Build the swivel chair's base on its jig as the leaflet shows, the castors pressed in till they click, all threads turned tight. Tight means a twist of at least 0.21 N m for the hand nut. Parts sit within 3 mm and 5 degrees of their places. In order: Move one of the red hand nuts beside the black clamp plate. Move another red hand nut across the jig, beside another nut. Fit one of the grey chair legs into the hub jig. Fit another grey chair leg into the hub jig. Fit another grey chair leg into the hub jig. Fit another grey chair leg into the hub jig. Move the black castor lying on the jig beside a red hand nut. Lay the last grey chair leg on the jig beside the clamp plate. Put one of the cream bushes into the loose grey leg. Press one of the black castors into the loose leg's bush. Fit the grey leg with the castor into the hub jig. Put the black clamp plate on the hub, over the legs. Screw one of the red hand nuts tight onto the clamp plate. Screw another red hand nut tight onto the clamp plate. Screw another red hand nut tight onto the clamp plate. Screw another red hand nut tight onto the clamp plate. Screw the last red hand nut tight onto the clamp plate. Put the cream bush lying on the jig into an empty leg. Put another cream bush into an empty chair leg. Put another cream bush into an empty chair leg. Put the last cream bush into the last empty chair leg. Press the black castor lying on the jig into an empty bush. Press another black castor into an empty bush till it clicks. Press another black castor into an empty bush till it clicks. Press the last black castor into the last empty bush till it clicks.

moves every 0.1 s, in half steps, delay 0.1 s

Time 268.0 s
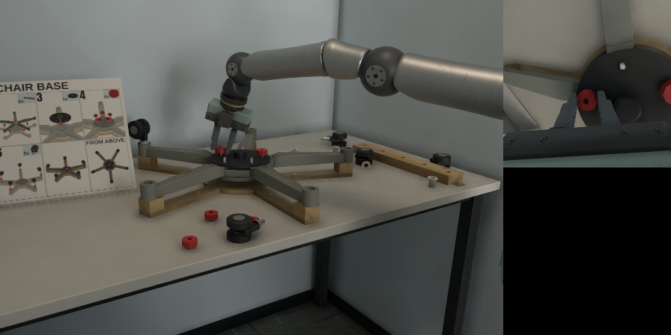C518 R481589561476595518590529468030e569529497

R497500500473600522500
R497500500473602522500
R497500500473604522500
R497500500473604522500
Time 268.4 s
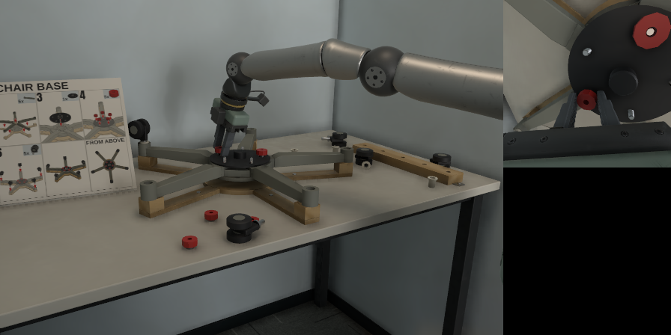C518 R481589561475595518535526410030e568528496

R497500500472602520500
R497498500473602519500
R497498500474604520500
R499500502473604522500
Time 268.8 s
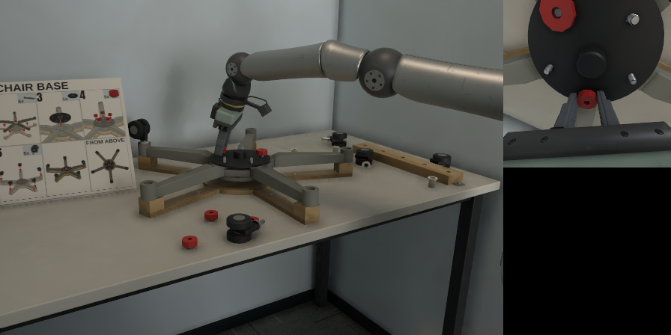C518 R481589561476595518456506410029e568529496

R499500502473604522500
R499502502472604520500
R499502502470604522500
R499502502472604523500
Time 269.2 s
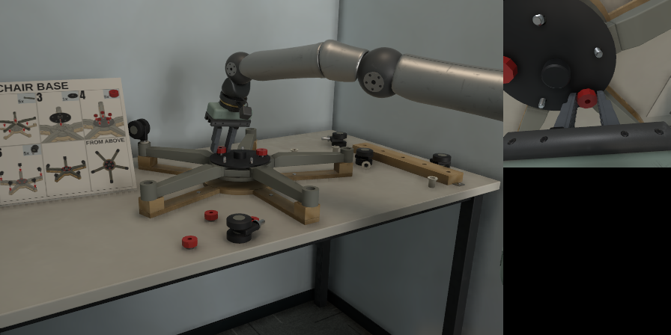C518 R481589561476595518406482470030e567530496

R499500502473604522500
R499500502473602522500
R499500502472604523500
R499500502473604522500
